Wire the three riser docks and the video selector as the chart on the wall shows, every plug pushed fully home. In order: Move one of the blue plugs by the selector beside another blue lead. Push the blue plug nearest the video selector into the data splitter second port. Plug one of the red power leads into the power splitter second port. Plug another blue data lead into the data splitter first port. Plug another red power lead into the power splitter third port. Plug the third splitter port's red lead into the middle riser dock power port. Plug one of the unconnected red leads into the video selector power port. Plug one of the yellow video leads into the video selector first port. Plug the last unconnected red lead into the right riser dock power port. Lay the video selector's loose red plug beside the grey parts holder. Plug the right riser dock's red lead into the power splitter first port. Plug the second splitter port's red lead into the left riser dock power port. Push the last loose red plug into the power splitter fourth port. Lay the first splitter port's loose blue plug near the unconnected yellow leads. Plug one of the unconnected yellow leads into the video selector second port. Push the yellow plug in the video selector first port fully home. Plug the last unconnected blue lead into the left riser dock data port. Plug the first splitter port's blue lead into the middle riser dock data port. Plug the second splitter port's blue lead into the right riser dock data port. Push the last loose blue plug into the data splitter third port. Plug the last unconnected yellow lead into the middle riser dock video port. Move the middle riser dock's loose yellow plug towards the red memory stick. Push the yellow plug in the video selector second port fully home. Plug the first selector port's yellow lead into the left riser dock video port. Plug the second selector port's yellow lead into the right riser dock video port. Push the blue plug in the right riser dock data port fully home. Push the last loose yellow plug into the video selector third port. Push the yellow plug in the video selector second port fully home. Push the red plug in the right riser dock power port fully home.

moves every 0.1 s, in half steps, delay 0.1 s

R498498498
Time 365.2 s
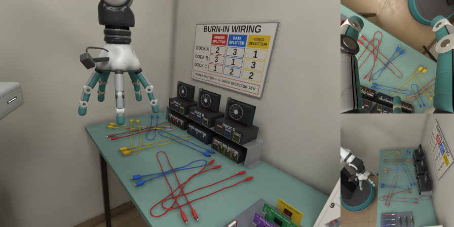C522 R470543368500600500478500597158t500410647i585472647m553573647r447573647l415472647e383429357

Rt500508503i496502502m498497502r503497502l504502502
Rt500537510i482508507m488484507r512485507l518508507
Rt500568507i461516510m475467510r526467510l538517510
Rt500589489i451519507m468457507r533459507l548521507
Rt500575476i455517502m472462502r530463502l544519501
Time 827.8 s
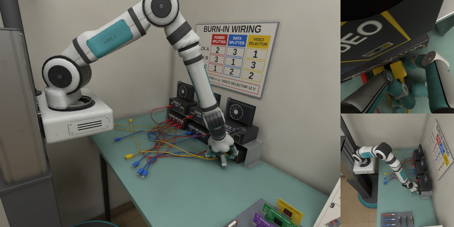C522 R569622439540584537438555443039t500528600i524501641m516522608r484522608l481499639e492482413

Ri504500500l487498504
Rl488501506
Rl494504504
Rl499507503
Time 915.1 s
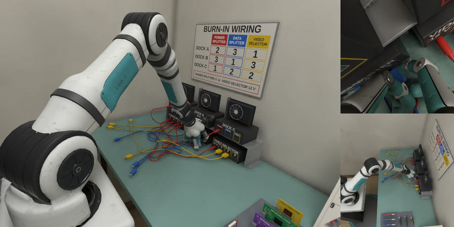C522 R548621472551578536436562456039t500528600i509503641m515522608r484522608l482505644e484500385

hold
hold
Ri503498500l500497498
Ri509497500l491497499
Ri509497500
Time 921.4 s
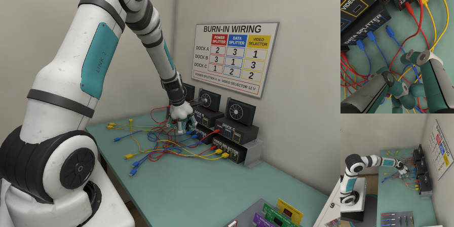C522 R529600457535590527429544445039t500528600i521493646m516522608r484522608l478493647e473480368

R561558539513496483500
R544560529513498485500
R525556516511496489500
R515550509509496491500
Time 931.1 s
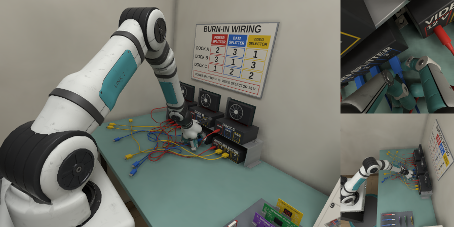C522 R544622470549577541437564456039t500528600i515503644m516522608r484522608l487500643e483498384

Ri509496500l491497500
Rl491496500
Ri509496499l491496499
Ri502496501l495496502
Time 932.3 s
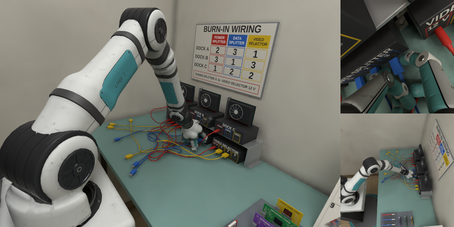C522 R544622470550577540437564455039t500528600i520494647m516522608r484522608l480494646e482498384

R491498493494502504500
R491500491494502506500
R491500491492502505500
R489498491492502505500
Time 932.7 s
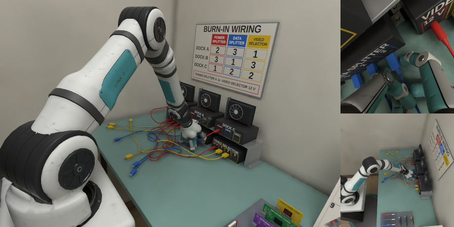C522 R542622469547581535434559453039t500528599i520494647m516522608r484522608l481494646e482497384

R489498491494502504500
R491498493494502504500
hold
hold
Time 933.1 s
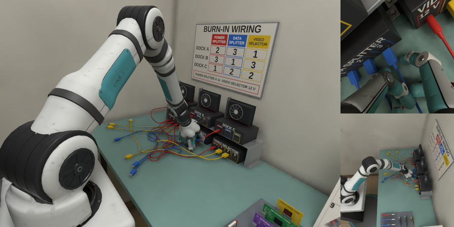C522 R540623468545584531432555452039t500528600i520494647m516522608r484522608l481494646e481497384

R500498496
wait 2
R502496498
hold
R502496498
hold
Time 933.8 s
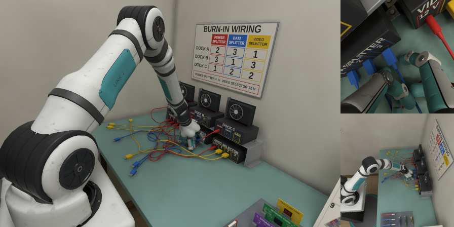C522 R541622467545584531432555452039t500528600i520494647m516522608r484522608l481494646e481497383

hold
hold
Ri491503500l509503500
R500498496
Ri490503499l509503499
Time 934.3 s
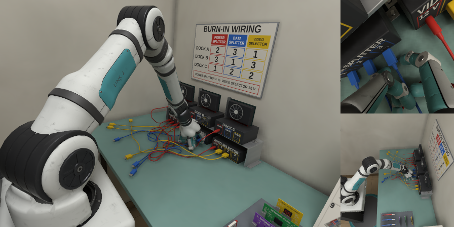C522 R541622468545584531432555452039t500528599i516495648m516522608r484522608l484495647e481497383

Ri490503496l510503497
Rl511503496
Ri493502497l513503495
Ri488503494l514503493
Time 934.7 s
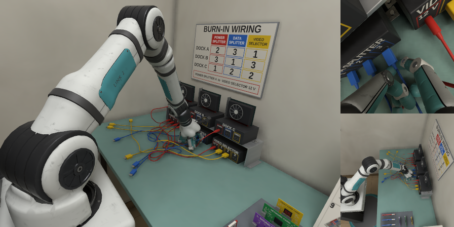C522 R541622467545584531432555452039t500528600i510498646m516522608r484522608l492498646e481497383

Ri484503492l517503490
Ri482502490l518502488
Ri480501488l517501489
Ri479500487l517500489
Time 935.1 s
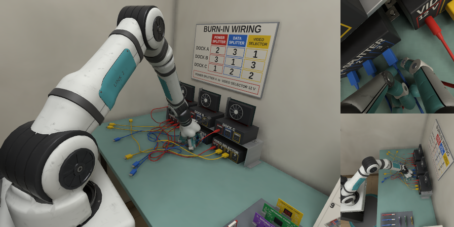C522 R541622467545584531432555452039t500528599i509499647m516522608r484522608l493499647e481497383

hold
hold
R500496502
R500496504
R496496498
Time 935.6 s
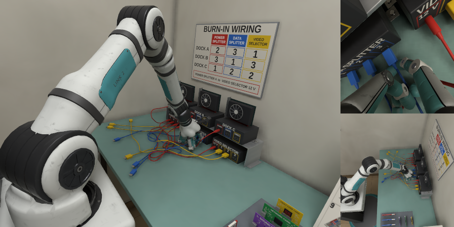C522 R541622468545584531432555452039t500528600i509498647m516522608r484522608l493498646e481497384

R491496491
R485498487
R479494484500500502500
R478476482498500502500
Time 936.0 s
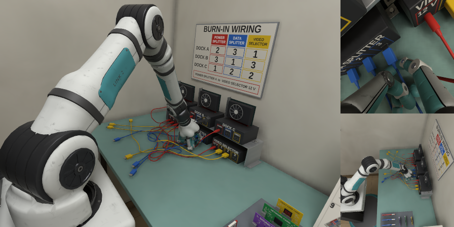C522 R538622466545584531432555452039t500528600i508497647m516522608r484522608l492497647e480495382

R481460483498502504500
R487470489
hold
hold
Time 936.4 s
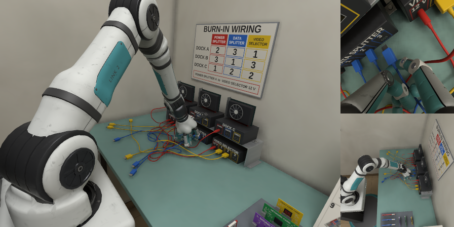C522 R535616464543585530430553452039t500528599i508497647m516522608r484522608l492497647e478491379

hold
R485456493498498502500
R467416491496494504500
R456404499496494504500
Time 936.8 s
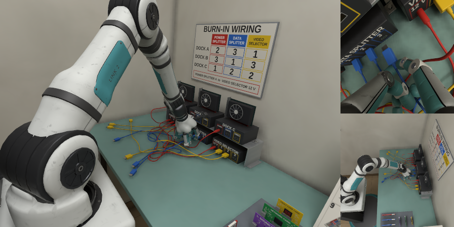C522 R533611464542586530430552451039t500528600i508497647m516522608r484522608l492497647e475486375

R453414518496494504500
R449430540496492504500
R444446559498494502500
R441464571500496500500
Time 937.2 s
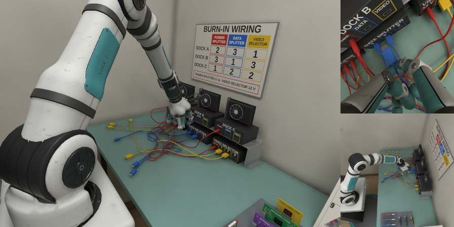C522 R522594470538587530432549446039t500528599i508497647m516522608r484522608l492497647e469482372

R442478577
R444492581
R449500584502502500500
R455510586502504500500
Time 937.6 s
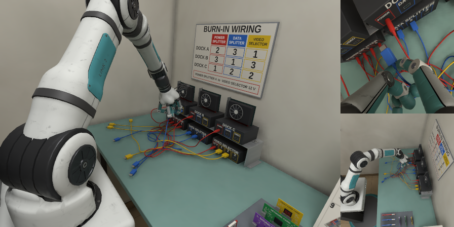C522 R510591488538587530432548445039t500528600i508497647m516522608r484522608l493497647e465490382

R463516587502506500500
R476522582502506500500
R488526571502506500500
R496524552500506500500
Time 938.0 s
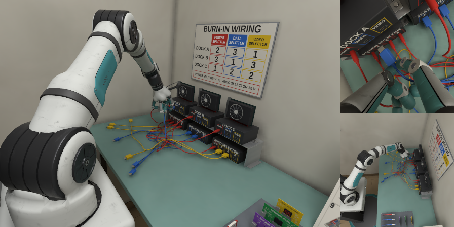C522 R503595507539587529430549448039t500528599i509497647m516522608r484522608l493497647e463506396

R499516534500504500500
R501506516502502500500
R500498502
hold
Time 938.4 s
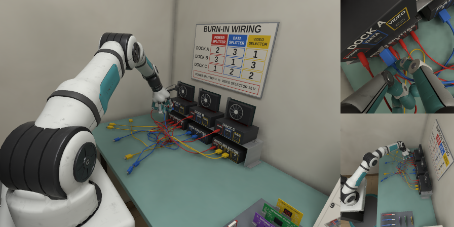C522 R503599514540588527428548450039t500528600i508497647m516522608r484522608l493497647e463513400

hold
hold
hold
hold
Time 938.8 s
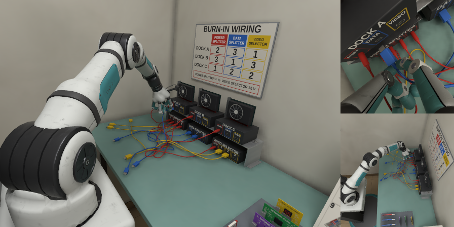C522 R503599514540587528428549450039t500528599i508497647m516522608r484522608l493497647e463513400

R502496500505504508500
R506496502509506513500
R508498501511508515500
R508498501511508515500
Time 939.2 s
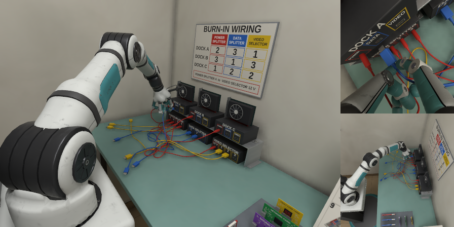C522 R504599514535589530424546455039t500528600i508497647m516522608r484522608l493497647e465512399

R506496502507504509500
R506496502
R506498504
R508498503
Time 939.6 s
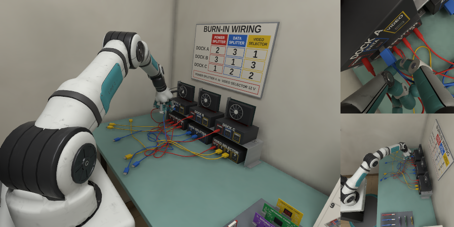C522 R505599515531589533420543458039t500528599i508497647m516522608r484522608l493497647e467513399

R506498502
R506496502
hold
hold
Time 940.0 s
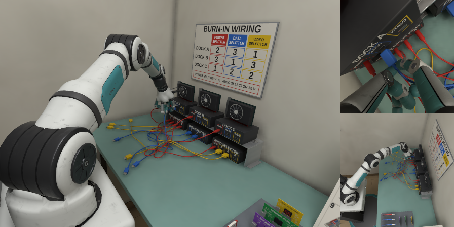C522 R506599516531589533420543458039t500528599i508498647m516522608r484522608l493499646e467514400

hold
R506494500
R510492503
R512492505
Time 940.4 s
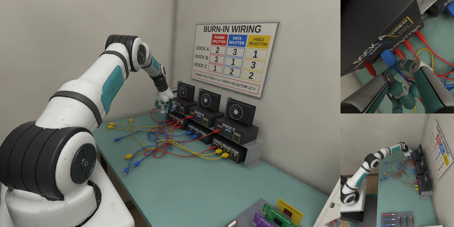C522 R507598517531589533420543458039t500528600i508500646m516522608r484522608l493500646e467515400

R513494507
R515496507i493495496l506495497
R517496507i489492494l508491496
R519494507i486489492l511488495
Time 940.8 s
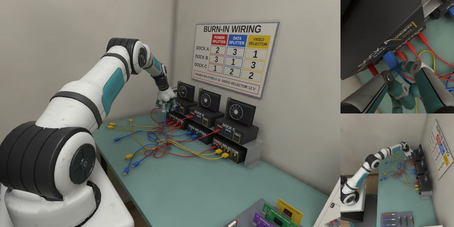C522 R508598518531589532420543458039t500528599i509504645m516522608r484522608l492504645e468517401

R519494509i484490492l512489495
R519496509i482491491l513489495
Ri482491492l513489495
hold
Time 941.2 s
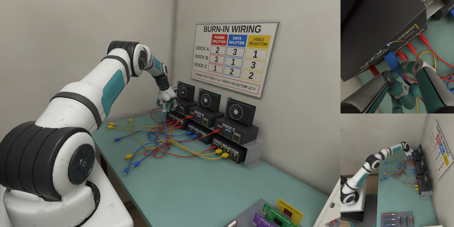C522 R509598519531590532420543458039t500528600i508504644m516522608r484522608l493504644e469519401

hold
R514494503
R512494503
R506496498
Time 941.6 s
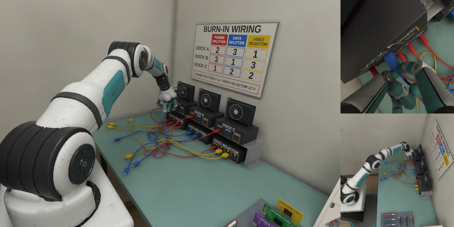C522 R509598519531590532420543458039t500528599i508504644m516522608r484522608l493505644e469518401

R498496494
R500496494i495494499l505493500
Ri491493497l508492498
Ri488492495l512491496
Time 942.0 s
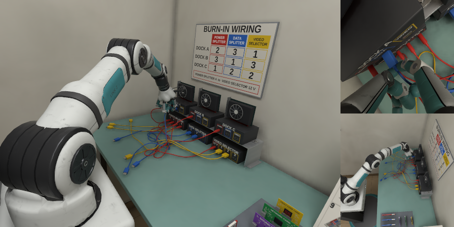C522 R508598518531589533420543458039t500528600i509500646m516522608r484522608l492501646e468516400

Ri484491492l515490494
Ri481492489l517491492
R510494501i478493487l519492489
R514494505
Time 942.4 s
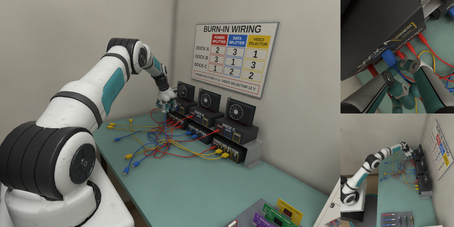C522 R508598518531589532420543458039t500528599i509498646m516522608r484522608l493499646e468516401

R517494507
R519492509i492499496l504499498
R523494510i489498494
R523494510i485494492
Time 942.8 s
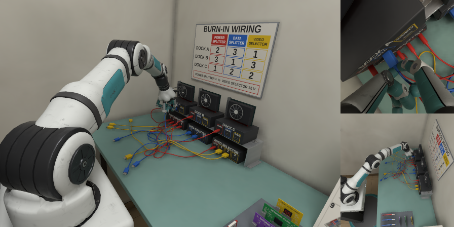C522 R509598518531590532420543458039t500528600i509504645m516522608r484522608l493505645e469519401

Ri483491491l504493499
Ri482491491l504493499
Ri481491491l504495499
R512494505
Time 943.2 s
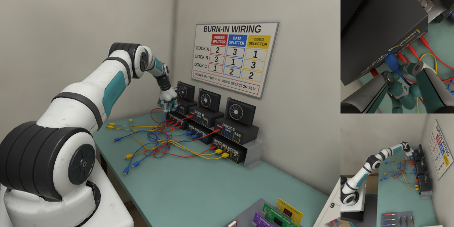C522 R510598519531590532420543458039t500528599i508508643m516522608r484522608l491509643e469519402

R510494503
R500494496
R489494491
R491494493i497488501
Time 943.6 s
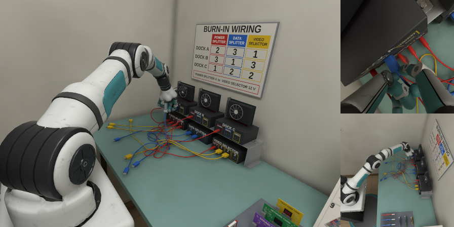C522 R510598518531589532420543458039t500528600i506506644m516522608r484522608l490507644e469517401

R496494496i497485500l506498498
Ri497485500l505500497
Ri495486499l504500497
Ri507489501l491497501
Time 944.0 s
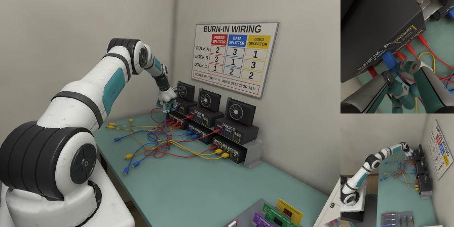C522 R508598518531589532420543458039t500528600i507500645m516522608r484522608l491503645e468516400

Ri507491501l491497501
Ri508493501l491497500
Ri508494500l491497500
Ri509496500l495498500
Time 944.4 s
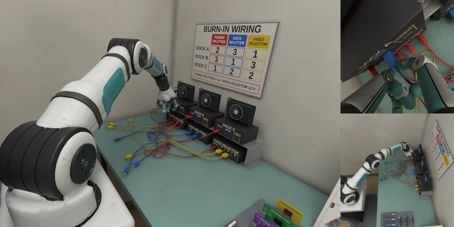C522 R509598518531589533420543459039t500528599i514496645m516522608r484522608l482500645e468516400

Ri510499499
Ri506501502l500498501
Ri500501502l502497501
Rl502496501
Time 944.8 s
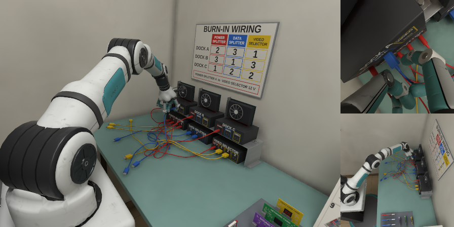C522 R509598518531589533420543459039t500528600i523494645m516522608r484522608l478498646e468516400

Ri497500501
hold
Rl501499500
Ri499500500
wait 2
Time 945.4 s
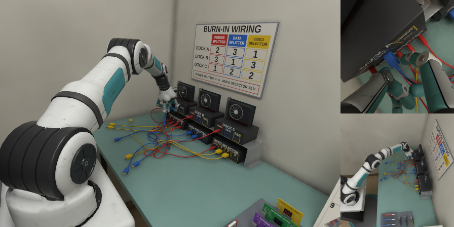C522 R509598518531589533420543458039t500528599i520494647m516522608r484522608l481494646e468516400

hold
R500494496
hold
hold
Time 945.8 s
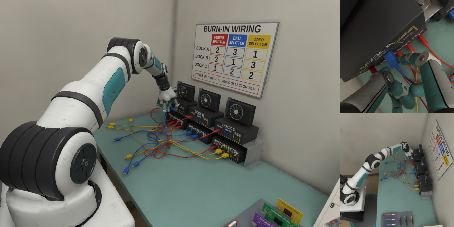C522 R509597518531589533420543459039t500528600i520494647m516522608r484522608l481494646e468516400

hold
R485476487
R466452475500502500500
R440438457496510502500
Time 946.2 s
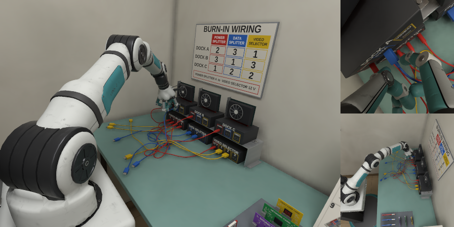C522 R505593516532589533420543459039t500528599i520494647m516522608r484522608l481494646e466510398

R421444444489520507500
R417460444483534511500
R424482450479546516500
R432496457481552518500
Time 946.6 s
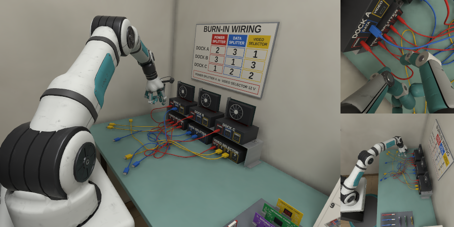C522 R488584504530594516409533475039t500528600i520494647m516522608r484522608l481494646e459503395

R443502462487556517500
R451504466491558515500
R455506467495558512500
R460506471499558512500
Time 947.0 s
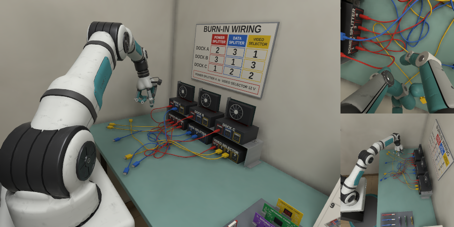C522 R477586497522597498404522515039t500528599i520494647m516522608r484522608l481494646e456507397

R464506473501558510500
R466508475501558508500
R466508477501558508500
R468508476502558506500
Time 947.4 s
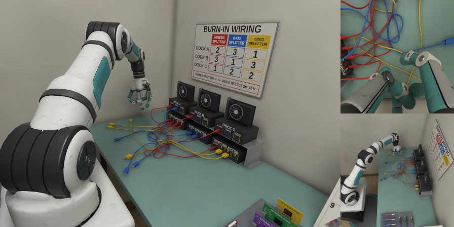C522 R469588492513599491418516555039t500528600i520494647m516522608r484522608l481494646e455506397

R470510476504558504500
R472512476504558504500
R474514478502558504500
R474516478502558504500
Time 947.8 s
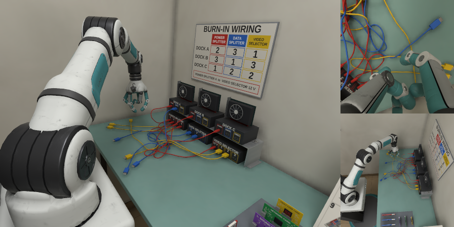C522 R462591487507599489450513586039t500528599i520494647m516522608r484522608l481494646e454503395

R474520478502558502500
R476520478502560500500
R478522480502560500500
R478524480500558502500
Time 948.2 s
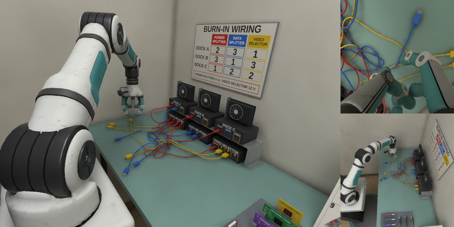C522 R457596483501599489493511599039t500528600i520494647m516522608r484522608l481494646e453500393

R480526481500558502500
R480528481500558500500
R480530481498558500500
R480530481498558502500
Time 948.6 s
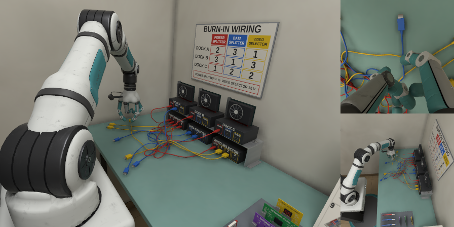C522 R452603479496599489536512592039t500528599i520494647m516522608r484522608l481494646e453500393

R482530481498558502500
R484528481498554500500
R487524485500546500500
R489516489500536502500
